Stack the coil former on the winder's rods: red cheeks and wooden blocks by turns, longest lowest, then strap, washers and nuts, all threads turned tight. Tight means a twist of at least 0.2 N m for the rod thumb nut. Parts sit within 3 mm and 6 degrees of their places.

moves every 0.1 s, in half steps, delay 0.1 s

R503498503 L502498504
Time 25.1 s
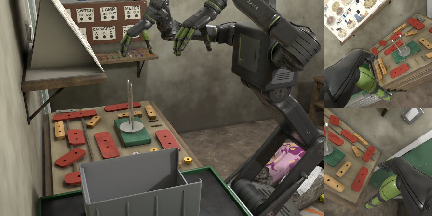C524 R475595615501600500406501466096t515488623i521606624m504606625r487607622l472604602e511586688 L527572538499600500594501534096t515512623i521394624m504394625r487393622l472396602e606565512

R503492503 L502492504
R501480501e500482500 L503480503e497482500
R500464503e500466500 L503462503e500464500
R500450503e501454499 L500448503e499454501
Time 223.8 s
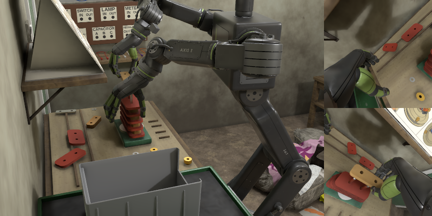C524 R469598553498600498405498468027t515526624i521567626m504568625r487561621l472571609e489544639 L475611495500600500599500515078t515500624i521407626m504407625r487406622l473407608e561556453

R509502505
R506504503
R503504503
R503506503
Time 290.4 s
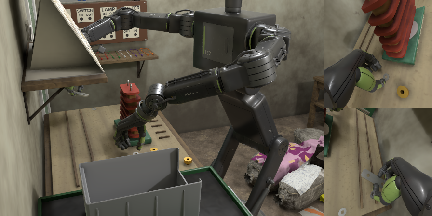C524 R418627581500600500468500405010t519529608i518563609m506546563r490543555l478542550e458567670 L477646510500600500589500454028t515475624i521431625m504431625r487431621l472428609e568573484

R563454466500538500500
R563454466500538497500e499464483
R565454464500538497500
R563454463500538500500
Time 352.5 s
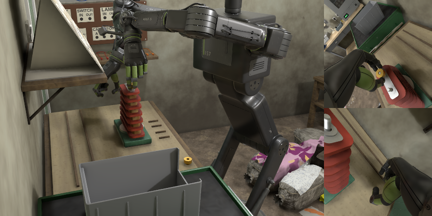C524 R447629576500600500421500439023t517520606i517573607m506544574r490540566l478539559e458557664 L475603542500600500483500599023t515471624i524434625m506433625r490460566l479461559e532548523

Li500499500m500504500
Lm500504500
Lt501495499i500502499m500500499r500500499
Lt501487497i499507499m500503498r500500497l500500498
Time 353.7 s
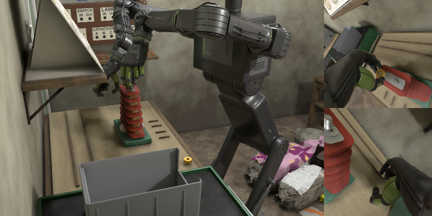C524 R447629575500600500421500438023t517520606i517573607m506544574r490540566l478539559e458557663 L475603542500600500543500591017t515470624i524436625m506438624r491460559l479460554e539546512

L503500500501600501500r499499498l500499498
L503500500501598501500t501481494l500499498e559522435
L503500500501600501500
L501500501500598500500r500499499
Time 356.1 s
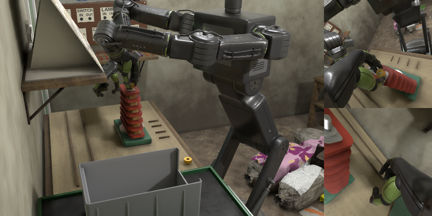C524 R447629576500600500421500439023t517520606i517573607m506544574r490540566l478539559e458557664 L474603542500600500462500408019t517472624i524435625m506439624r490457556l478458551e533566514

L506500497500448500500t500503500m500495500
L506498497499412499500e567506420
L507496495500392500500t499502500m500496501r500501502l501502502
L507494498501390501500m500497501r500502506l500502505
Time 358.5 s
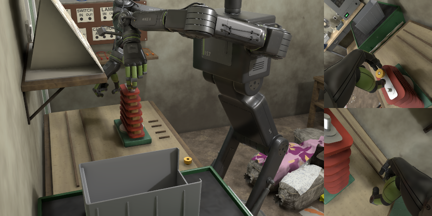C524 R447629576500600500421500439023t517520606i517573607m506544574r490540566l478539559e458557663 L475603542500600500482500598030t515476624i524431625m506431625r490460566l479461560e532548523

Lt500496500i500504500m500505500
hold
Lt500496500i500504500m500505500
Lt500496500i500504500m500504500
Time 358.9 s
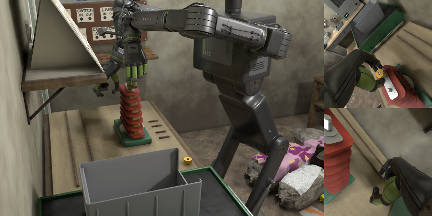C524 R447629576500600500421500439023t517520606i517573607m506544574r490540566l478539559e458557664 L475603542501600500482500598023t515473624i524434625m506435625r490460566l479461560e532548523

Li500504500
Lt500496499i500502499m500502499
Lt502478492i498510496m499510495r500499498l500500498
Lt504463483i497518493m499517491r500500497l501500497
L503498500499510501500t505460480i497520492m499519490
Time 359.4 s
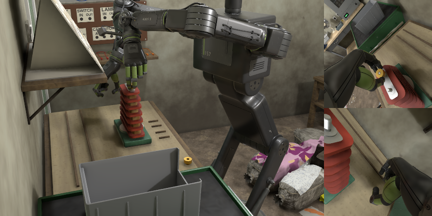C524 R447629576500600500421500439023t517520606i517573607m506544574r490540566l478539559e458557664 L475603542501600500482500598017t515469624i523436625m506438624r490459564l479461558e532548523

L504498498500540503500t505460479i497522491m499520490r500500497l501499497
L506498497501566501500t505461480i497521492r500500497
L506498497500576500500t503464482i497520492m501517492l500500498
L506498497500578500500t501468485i497518494m504509496r500500497l500500498
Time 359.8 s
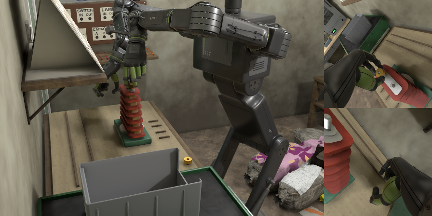C524 R447629576500600500421500439023t517520606i517573607m506544574r490540566l478539559e458557663 L475603542500600500522500597012t518468623i524436625m501445622r490460561l479460555e538546515

L503498497500578500500t499473489i497516495m504505498l500500498e543492447
L501498499500578500500t497478492i497514496m503503499r500499497l500499498
L501498499500578500500t496483494i497511496m502502499l500499498
L500500500503576500500t495489497i498509498m502500500
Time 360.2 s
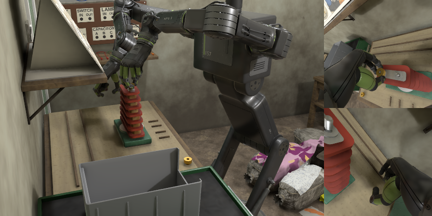C524 R447629575500600500421500438023t517520606i517573607m506544574r490540566l478539559e458557664 L475603541500600499572501569015t518468624i525435626m505441624r490459557l479459552e547546504

L500500500503576500500t494492498i498507498m501499500r499499499l500499498e546518450
L501500501501578501500i498510497m501500500
L503500503500578500500t496488496m501501500r499499499
L503500503500578500500t500486495i498512496m501504498r500498499
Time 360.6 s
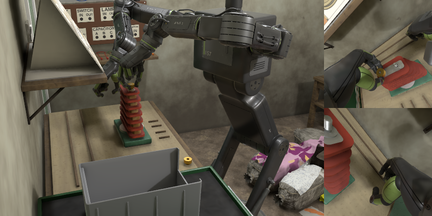C524 R447629575500600500421500439023t517520606i517573607m506544574r490540566l478539559e458557664 L475603541500600500598500520016t513469624i524435625m506440624r490458556l478458551e556551494

L503500506501578501500t501483494i498513496m500506498
L503500506503578500500t502479492i497515495m500507497
L504500504501578499500t502475490i497517494m500508496
L505500507501578499500m500508497
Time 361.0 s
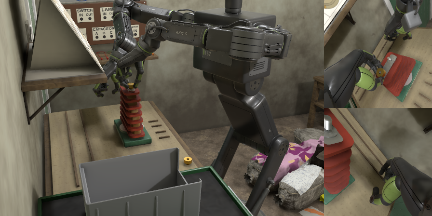C524 R447629575500600500421500439023t517520606i517573607m506544574r490540566l478539559e458557664 L474603541500600500596500471015t514468623i524435625m506441624r490457556l478458550e560556489

L505500507501578499500t502475490i498518494
L505500507501580499500
L507500507501580499500t501477491i497517494m500506497e460534523
L507500507501580499500t500480493i497514496m501504499e451522534
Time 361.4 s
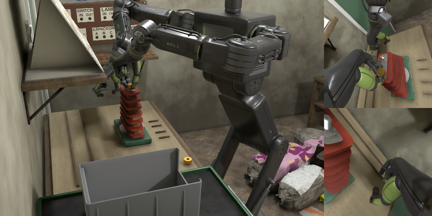C524 R447629575500600500421500439023t517520606i517573607m506544574r490540566l478539559e458557664 L474603541499600500565500424015t515468624i524435625m506442624r490457556l478458550e557566490

L507500507500580497500t500483494i498513496m501503499
L507500507500580497500t499484494i499512496m501502499
L509500505500580497500t498486495m500501499
L510500504501580499500i498513496
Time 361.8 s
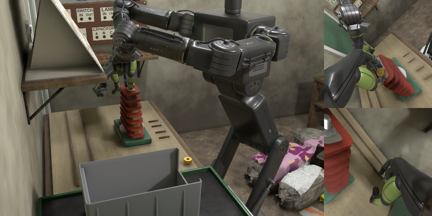C524 R447629576500600500421500439023t517520606i517573607m506544574r490540566l478539559e458558664 L473603541499600500506500400016t516469624i523434625m506442624r490457556l478458550e543570501

L510500504499580499500t498481493i498515495m500502499e437484575
L510498504499568499500t499474490i498519494m500506498e450478571
L511498502500540497500t499471488i498521493m500506498e468484547
Lt503473489i498521493
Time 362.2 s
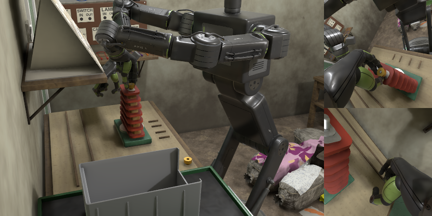C524 R447629576500600500421500439023t517520606i517573607m506544574r490540566l478539559e458557664 L473603542499600501463500407012t513467623i523435625m506445623r490457556l478458550e534567512

Lt503475491i498519494m500501500
Lt509484495i498516495
Lt506491498i499509498m500499501
Lt501498499i499502499m500500499
Lt500501500i500499500m500499500
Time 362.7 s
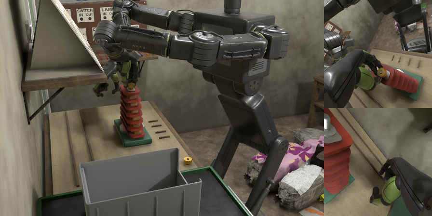C524 R447629576500600500421500439023t517520606i517573607m506544574r490540566l478539559e458557664 L473603542499600501462501408010t507465622i524434626m505446623r490457556l478458550e534566513

Lt500503500i500497500m500497500
Lt502508501i500493500m500488501r500501501l500501501
Lt506513501i500490499m501482501r500501502l501503503
Lt506511502i500495500m501480502r500502506l500501504
Lt505506501i500499500m501490501r500501504l500501503
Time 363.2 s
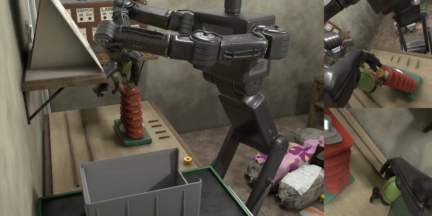C524 R447629575500600500421500438023t517520606i517573607m506544574r490540566l478539559e458557664 L474603542499600501461500408034t512476623i524426625m506429624r490458558l478460553e534566513

Li500503500m500499501r500501507l500500506
Li500502500m500503501r500501505
Lr500501503
Lr500500502
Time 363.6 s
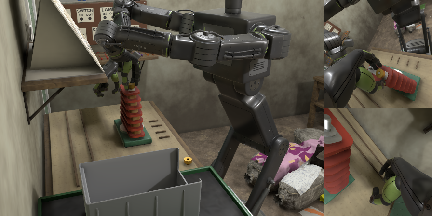C524 R447629576500600500421500439023t517520606i517573607m506544574r490540566l478539559e458557664 L474603542500600500461500408035t514478624i524428625m506428625r490460565l478461559e534566513

L506494500t501500501r500500501l501500501
L506486500
L504478498
L503470500
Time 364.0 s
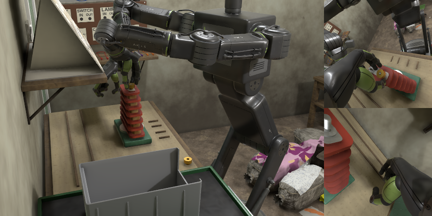C524 R447629576500600500421500439023t517520606i517573607m506544574r490540566l478539559e458557664 L474601542500600500461500408035t515478625i524428625m506428625r490460566l479461560e534565513

L504470501500488500500e503480497
L504480501499454501500e533488454
L504494498499424501500e553500426
L507498495500414500500
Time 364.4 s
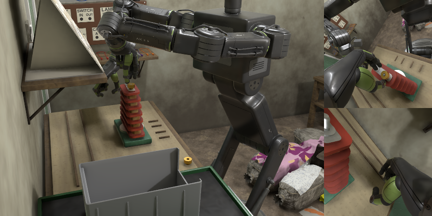C524 R447629576500600500421500439023t517520606i517573607m506544574r490540566l478539559e458557664 L474597542500600499490499400035t515478625i524428625m506428625r490460566l479461560e540563505

L506498497501412499500
L504498501501412501500e562484446
R504492498 L506496500501424501500
R515476489500498500500 L514490488501450501500
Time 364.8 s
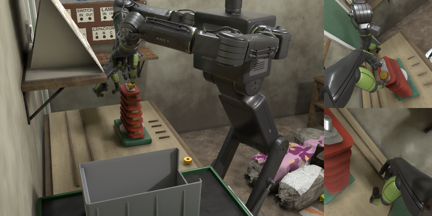C524 R447629575500600500421500439023t517520606i517573607m506544574r490540566l478539559e458557664 L474597542500600500545500411035t515478625i524428625m506428625r490460566l479461560e551562495

R527458476500494500500 L524486473501472501500
R536442463500492500500 L535486459500476500500
R546430452501492501500e502456453 L544486448500470500500
R554426446501492501500e504448447 L549488442500466500500
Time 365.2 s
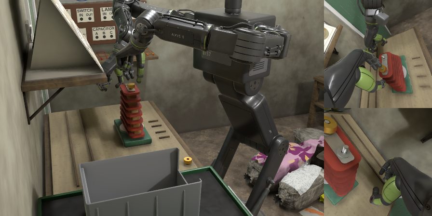C524 R454617568500600500424500435023t517520606i517573607m506544574r490540566l478539559e458551657 L480595534500600500568500427035t515478625i524428625m506428625r490460566l479461560e565558487

R561426442500490500500e507450442 L552490439500464500500
R565434437500490500500e509456433 L551492438500464500500
R569448433500488500500e513460423 L551496438500464500500
R571464427500488500500e514468416 L549498437500464500500
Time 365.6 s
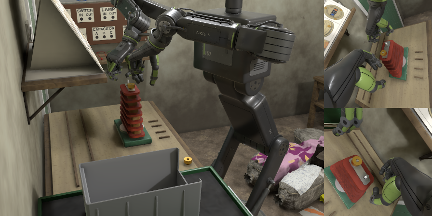C524 R466605556499600500429500430023t517520606i517573607m506544574r490540566l478539559e459543647 L490593522499600500584501445035t515478625i524428625m506428625r490460566l479461560e577556482

R574478424500488500500e517476410 L550498435499464499500
R577496421499488499500e519488404 L552498436499464499500
R574512421499488499500e522498404 L551500438500464500500
R571526424500488500500e525506404 L551498438500464500500
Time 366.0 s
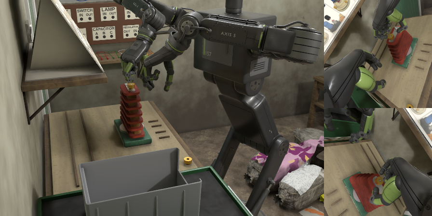C524 R482602539500600500436500424023t517520606i517573607m506544574r490540566l478539559e463537628 L501593507499600500595501470035t515478625i524428625m506428625r490460566l479461560e594556479

R568534427500488500500 L549500439499464499500
R567544429497488500500 L545500444499466499500
R563552433497490500500 L537500453499472499500
R562558435499490499500e537536415 L529500465500478500500e533500505
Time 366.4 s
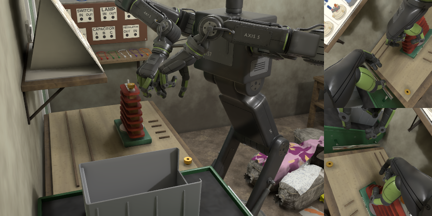C524 R498612521500600501443500418023t517520606i517573607m506544574r490540566l478539559e471542603 L511594493499600500600501498035t515478625i524428625m506428625r490460566l479461560e610558479

R559560435499490499500 L520500478500484500500
R558562436497492500500e534568426 L511498491
R555566439499492501500e528600433 L503496500499498499500
R554568441499492501500e528620442
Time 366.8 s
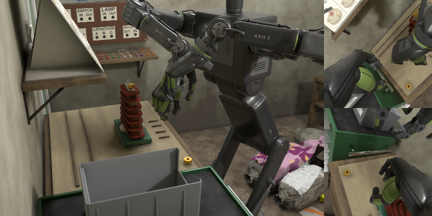C524 R511626506500600501449501414023t517520606i517573607m506544574r490540566l478539559e479556587 L514594489500600500600500505035t515478625i524428625m506428625r490460566l479461560e613558479

R550566445497492500500e536618451 Le497496500
R543562452499494499500e539604463 Le500500500
R532556464499494499500e534590477
R519544479e526568486
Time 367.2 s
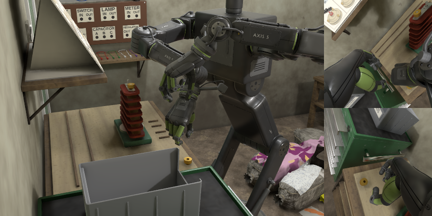C524 R519639496500600501453501412023t517520606i517573607m506544574r490540566l478539559e484574579 L514594489500600500600500505035t515478625i524428625m506428625r490460566l479461560e613557479

R508528491e515546495
R503512500499500501500e508528500
Re504508498
hold
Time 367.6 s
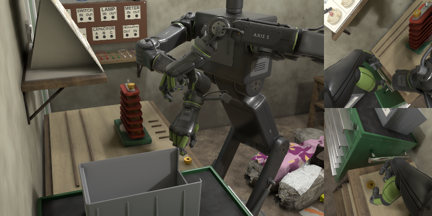C524 R521644494500600500454500411023t517520606i517573607m506544574r490540566l478539559e488585578 L514594489500600500600500505035t515478625i524428625m506428625r490460566l479461560e613557479

hold
hold
hold
R499498504 L499498507
R497496506
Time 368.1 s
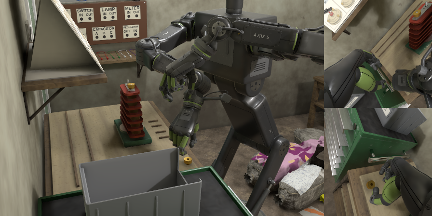C524 R521644494500600500454500411023t517520606i517573607m506544574r490540566l478539559e488585578 L514594489500600500600500505035t515478625i524428625m506428625r490460566l479461560e613557479

hold
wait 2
Rt500500502i500502503m500500501 L500496503
Rt501495510i500509512m499501514
Rt502483517i503521517m498515536
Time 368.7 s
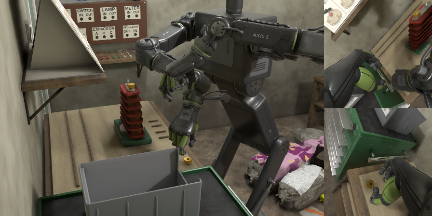C524 R521644494500600500454500411025t517519609i516576612m506543578r490540566l478539559e488585578 L514594490500600500600500505035t515478625i524428625m506428625r490460566l479461560e612557479

Rt500473515i503528513m499547547
Rt500475507i507522504m501559535
Rt497484500m502543514
Rm502523501
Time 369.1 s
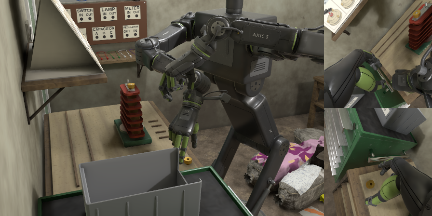C524 R521644494500600500454500411094t517491624i522603625m506598626r490540566l478539559e488585578 L514594490500600500600500505035t515478625i524428625m506428625r490460566l479461560e612557479

Rt498497499
Rm500505500
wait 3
Rt500514502i500494500m500491500
Rt500517502i500491500m500488500e504508498
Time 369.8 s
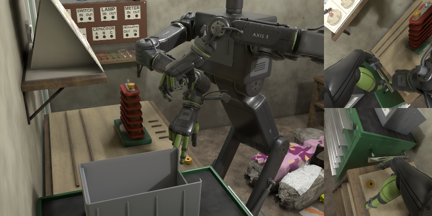C524 R521644494500600500454500411096t515488623i523602626m506606625r490540566l478539559e488585578 L514594490500600500600500505035t515478625i524428625m506428625r490460566l479461560e612557479

Rt500515501i500491500m500488500
Rt500511500i501491499m500488500
Rt500511500i501490500m500488500
Rt500513500i500490500m500488500
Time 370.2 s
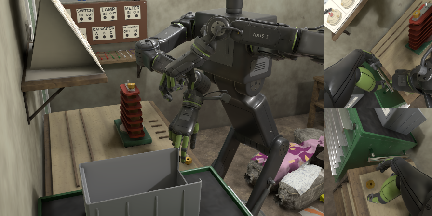C524 R521644494500600501454500411067t515507625i524589626m506590625r490540566l478539559e488586578 L514594490500600500600500505035t515478625i524428625m506428625r490460566l479461560e612557479

Rt500512500i500488500m500488500
Ri500489500m500489500
Rt500501499i500498499m500498499
Rt500498500i500498500m500498500
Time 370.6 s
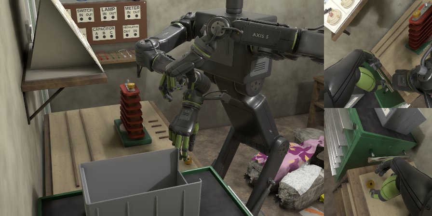C524 R521644494500600501454500411042t515520625i524577626m506577625r490540566l478539559e488586578 L514594490500600500600500505035t515478625i524428625m506428625r490460566l479461560e612557479

Rt500501500i500498500m500498500
Rt500506500i500494500m500495500r500501498l501500498
Rt500501500i500498500m500499500r500500499l501500500
Rt500500499m500499500r500500501
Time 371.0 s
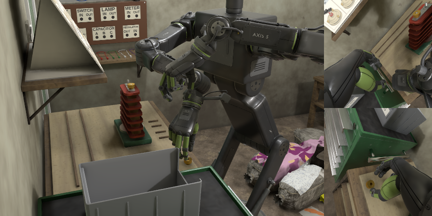C524 R521644494500600500454500411035t515522624i524572625m506573625r490540565l479539559e488586578 L514594490500600500600500505035t515478625i524428625m506428625r490460566l479461560e612557479

Rt500498500i500501500r500500501l500500501e504510498
hold
Re503518503
hold
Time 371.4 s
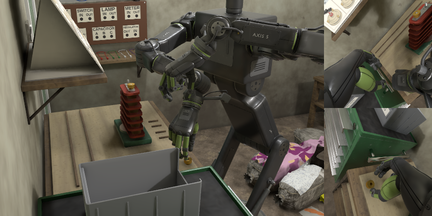C524 R521644494500600500454500411037t515520624i524573625m506573625r490540566l479539559e488588579 L514594490500600500600500505035t515478625i524428625m506428625r490460566l479461560e612557479

Re506518500
hold
Re506520503
hold
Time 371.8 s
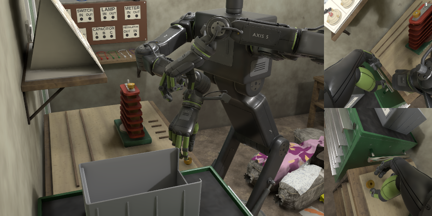C524 R521644494500600500454500411037t515520624i524573625m506573625r490540566l479539559e488591579 L514594490500600500600500505035t515478625i524428625m506428625r490460566l479461560e612557479

hold
hold
hold
R506498505
R507500507
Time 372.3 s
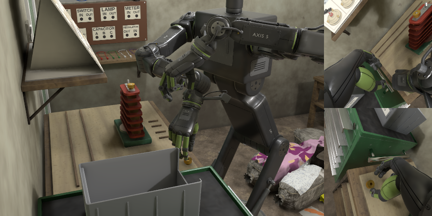C524 R521644494500600500454500411037t515520624i524573625m506573625r490540566l479539559e488592579 L514594490500600500600500505035t515478625i524428625m506428625r490460566l479461560e612557479

R507512507
R502524504
R500528503
R500524503
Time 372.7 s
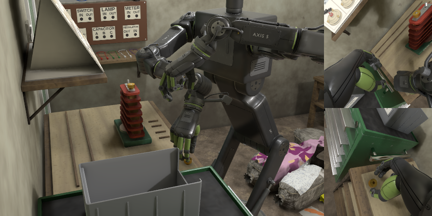C524 R522647495500600500454500411037t515520624i524573625m506573625r490540566l479539559e489594580 L514594490500600500600500505035t515478625i524428625m506428625r490460566l479461560e612557479

R502512504e506518503
R500504503
hold
R500496503
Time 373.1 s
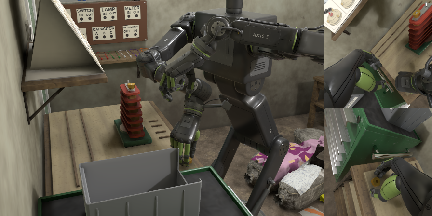C524 R522651495500600501454500411037t515520624i524573625m506573625r490540566l479539559e490597580 L514594490500600500600500505035t515478625i524428625m506428625r490460566l479461560e612557479

Rt500506500i500494500m500494500
Rt500502500i500498500m500499500
Rt501509498i499496499m500496499r500500499l500500499
Rt500504500i500495500m500495500r500500501l500499500
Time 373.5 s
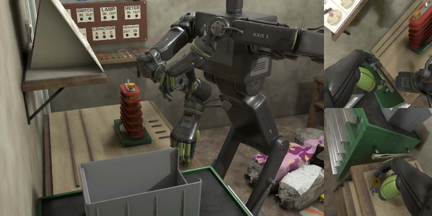C524 R522651495500600501454500411030t515525624i524569625m506570625r490540566l479539559e490597580 L514594490500600500600500505035t515478625i524428625m506428625r490460566l479461560e612557479

Ri500496500m500496500r500500501
Rt499501501i500497501m500496501r500500501l500500501
Rt500503500i500495500m500495500
Rt500504500i500496500
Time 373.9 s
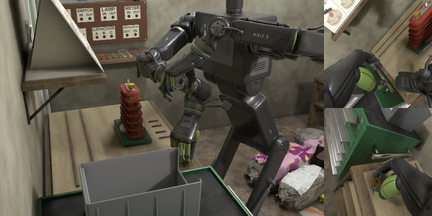C524 R522651495500600500454500411022t515528625i524565626m506565626r490540567l478539560e490597580 L514594490500600500600500505035t515478625i524428625m506428625r490460566l479461560e612557479

Rt500505499i500497499m500498499r500500499l501500499
Rt501514496i499496498m500495497r500500497l501500497
Rt502522493i498492497m499492496
Rt502521493i498491497m499490496r500500497l501500497
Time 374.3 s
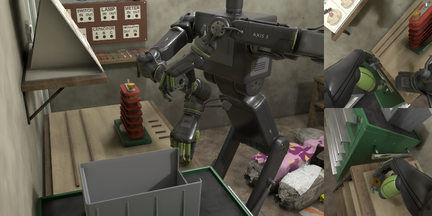C524 R522651495500600501454500411019t515530624i524563625m506564625r490540564l479539558e490597580 L514594490500600500600500505035t515478625i524428625m506428625r490460566l479461560e612557479

Rt502520493i499490497m499489496r500500497l501501497
Rr500500497
Rr500500497l500500498
Rr500500497l500500498
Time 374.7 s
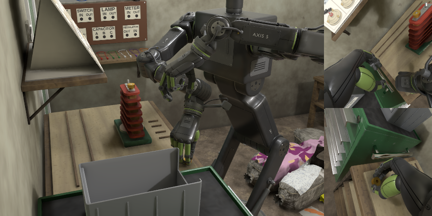C524 R522651495500600501454500411017t516531624i524563625m505564625r490540561l479540555e490597580 L514594490500600500600500505035t515478625i524428625m506428625r490460566l479461560e612557479

hold
Rt501519494i498489497r500501497l500501498
hold
R500494503
